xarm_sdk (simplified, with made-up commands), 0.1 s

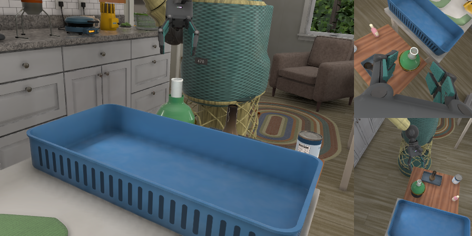R 633 125 321, 53 33 -78, 52 -85 0, 79. Camera 1442 585 441, -82 -46 -35, -50 86 5
arm.set_servo_cartesian([633.4, 125.2, 321.3, -179.9, -38.6, 31.4])
arm.set_gripper_position(600)

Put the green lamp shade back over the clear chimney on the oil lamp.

finish()
